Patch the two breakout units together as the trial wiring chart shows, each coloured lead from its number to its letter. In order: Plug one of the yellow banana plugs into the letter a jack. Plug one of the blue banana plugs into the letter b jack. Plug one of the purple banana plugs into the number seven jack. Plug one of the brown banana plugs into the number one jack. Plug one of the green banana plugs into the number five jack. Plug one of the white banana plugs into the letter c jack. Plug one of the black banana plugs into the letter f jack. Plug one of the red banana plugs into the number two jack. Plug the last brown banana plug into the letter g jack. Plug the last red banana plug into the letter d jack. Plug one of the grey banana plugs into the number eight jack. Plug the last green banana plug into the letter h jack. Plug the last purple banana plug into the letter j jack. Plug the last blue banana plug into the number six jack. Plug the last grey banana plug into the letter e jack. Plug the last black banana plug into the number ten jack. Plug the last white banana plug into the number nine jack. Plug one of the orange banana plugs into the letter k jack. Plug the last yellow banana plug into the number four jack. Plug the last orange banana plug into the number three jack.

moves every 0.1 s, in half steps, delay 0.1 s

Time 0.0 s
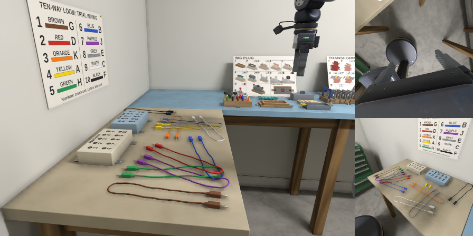C518 R602519448500600501534499594110e625435370

hold
B502498500
B508492500
B517484500
B526476500
B532470500
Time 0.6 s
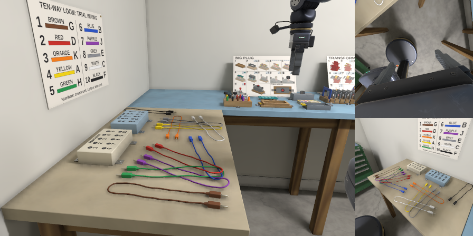C518 R599519454500600501534499594110e623435374

B538464500
B543459500
B546457499
B548455499
B548455500
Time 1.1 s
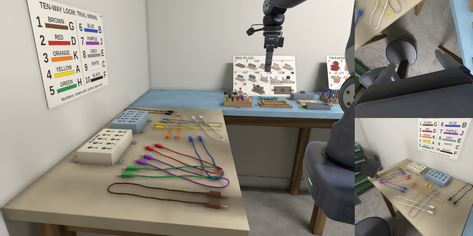C518 R584519485500600501534499594110e606435407

R500500500 B546457500
B542460500
B538464500
B534469500
B526476500
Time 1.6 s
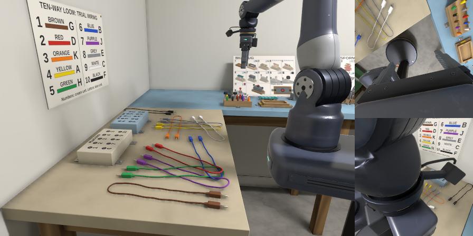C518 R570520512500600500534500594110e592435434

B518483500
B509491500
hold
hold
hold
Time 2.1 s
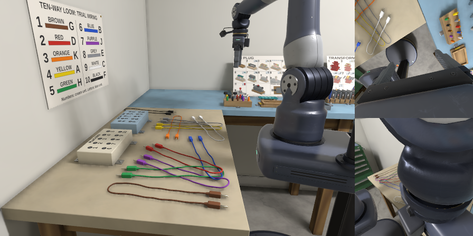C518 R567519518500600501534499594110e589435440

hold
hold
E502494
E506481
E509469
E508471
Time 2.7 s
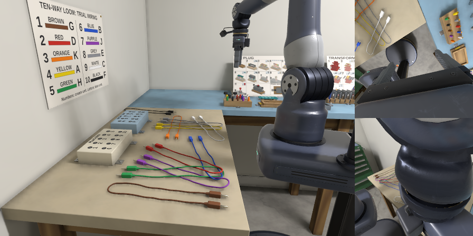C518 R567519518500600501534499594110e589435440

hold
hold
hold
hold
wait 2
R484506491498502501460
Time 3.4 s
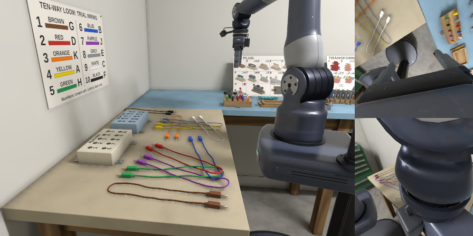C518 R567519518500600501534499594110e589435440

R465512480496508500460
R455518474491518500460
R448520471485532501460
R443522469479546502460
R439524467473554505460
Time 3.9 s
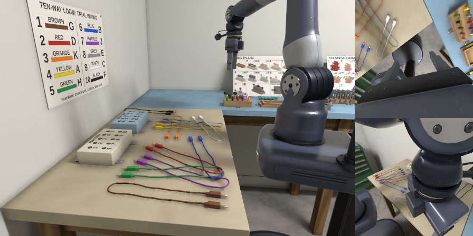C518 R556523512498600492550508586074e586436444

R437526466472560506460
R436526464469562505464
R433528463469564505500
R433530463469564505500
R435530462469562505500
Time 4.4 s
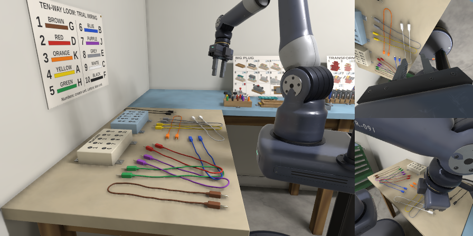C518 R538531503483594470587529540029e580440452

R433530463469564505500
R436530464469564505500
R436530464469564505500
R436532464471562504500
R436534464471564504500
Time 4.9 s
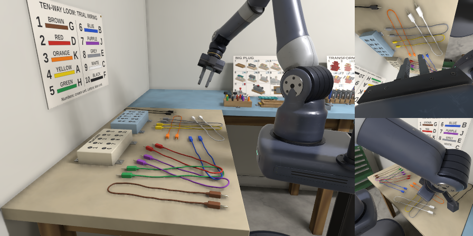C518 R520540493458582462590536476024e576442455

R438534465469564505500
R438536465469564505500
R437538466471564504500
R438540465472564506500
R442542467472562506500
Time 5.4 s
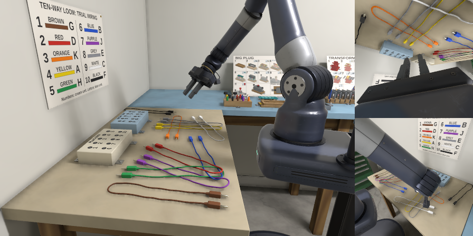C518 R504549485436571470562525426024e572443455

R446544470471562504500
R452544473473556505500
R460544476480546504500
R467548481485532501500
R474546485491520500500
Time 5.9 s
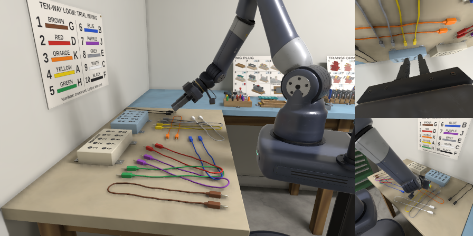C518 R489562476422562493511503401024e558449456

R482540491
R491530496
R497518499
hold
R502498499
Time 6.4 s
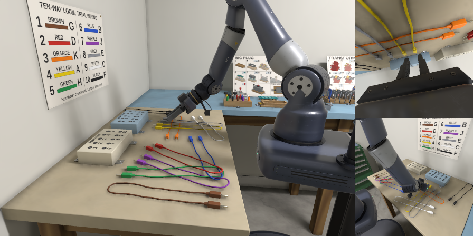C518 R485571475422562496505500400024e552454459

hold
hold
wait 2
R504498498
hold
hold
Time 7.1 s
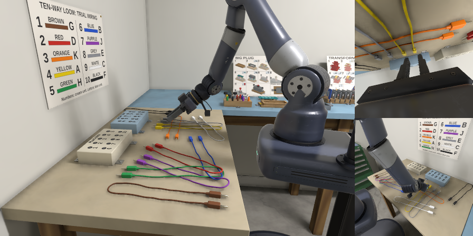C518 R486570474422562496505500400024e552454459

hold
R490508498
R478516496
R466522495498498501500
R463526495
R466526495500498500500
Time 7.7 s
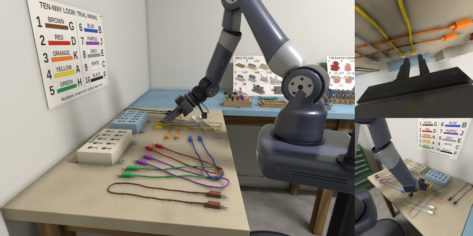C518 R480574474422562495506499400024e546458460

R475520495
R486514499
R493510499
hold
hold
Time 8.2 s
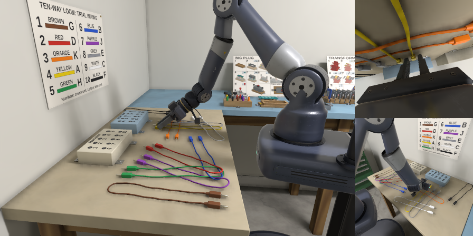C518 R475579473422562494507500400024e542462460

hold
R502500499500500500476
hold
hold
R501498502
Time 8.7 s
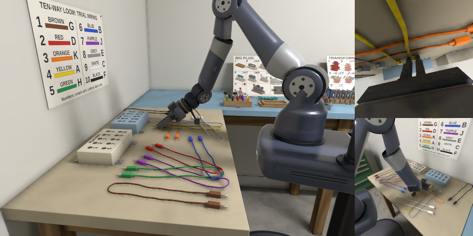C518 R475579473422562494507500400012e542462460

hold
hold
R502488499501500502500
R499470498502498504500
R494456497507490505500
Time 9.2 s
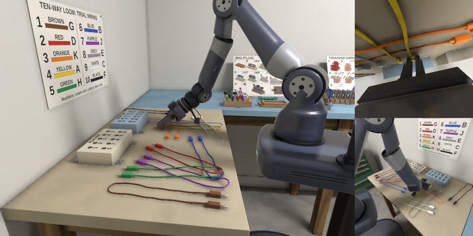C518 R475576473421561494508500400011e543460459

R487450498515478503500
R480452497523464501500
R478458496529452498500
R478468496535446493500
R478472496539444488500
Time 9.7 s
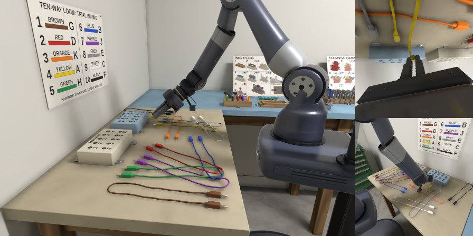C518 R469565472426565482541522412011e548455456

R475476495543444486500
R475478495545448487500
R475480495547450486500
R475480495551452484500
R475482495552454484500
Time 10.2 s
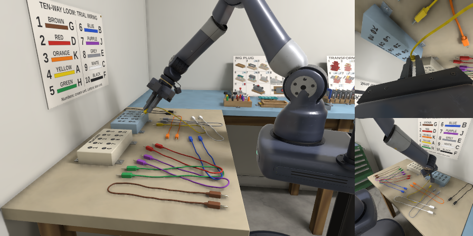C518 R462559471446582482579543457011e546453449

R475484495552456484500
R473486496552458484500
R473486496555458484500
R473488496556460486500
R471488497558460485500
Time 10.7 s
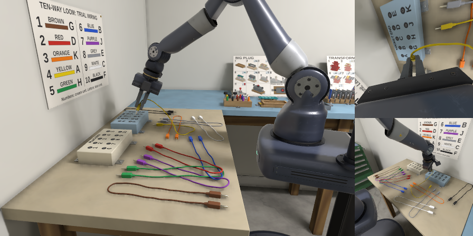C518 R455556470461592505592539507011e543453442

R469490496561462486500
R469492496559464487500
R466492495555464489500
R461494496550468492500
R461506496538476495500
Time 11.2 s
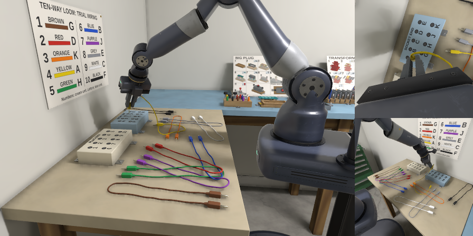C518 R444554468464583543584509554011e534457431

R460520494524484499500
R469528496511490499500
R484530499503496496500
R496524500
hold
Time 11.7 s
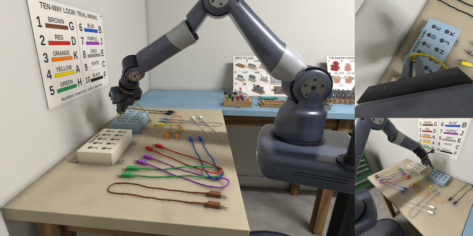C518 R437560467462579549579500561011e528463429

hold
hold
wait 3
R504498503
hold
hold
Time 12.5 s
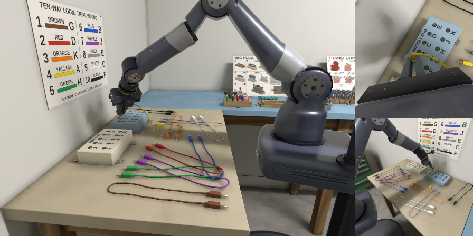C518 R437561467462579548579500561011e527464429

hold
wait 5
R498498496504500503500
R493498495506500506500
R495502496
R499504498
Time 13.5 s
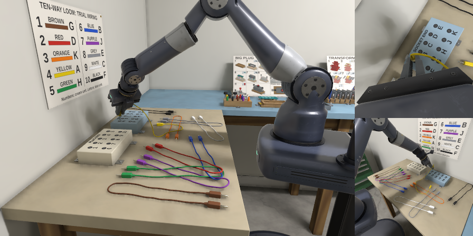C518 R436561467460577550579500561011e526465429

R503506501
R503510501
R503512501
R503512501
R503510501
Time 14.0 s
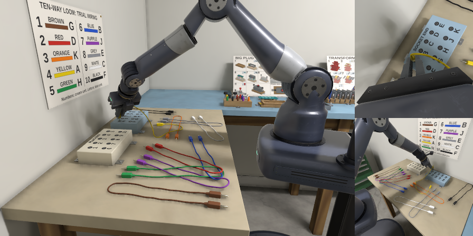C518 R436564466460577550579501562011e525466429

hold
hold
R501512502
R503520501
R504526503
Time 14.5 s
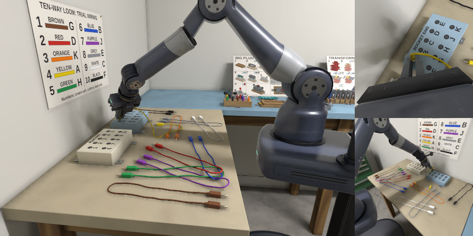C518 R436565466460576551579501561011e524467428

R504532503
R502532504
hold
R504518503498500496500
R504508503
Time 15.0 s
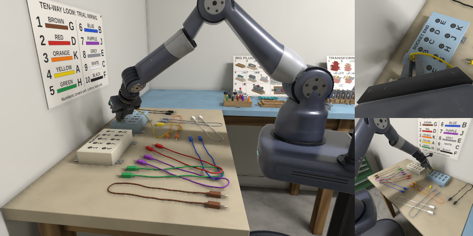C518 R436567466459576551579501562011e524468428

R504502503
R504498503
hold
hold
R504498503500500500513
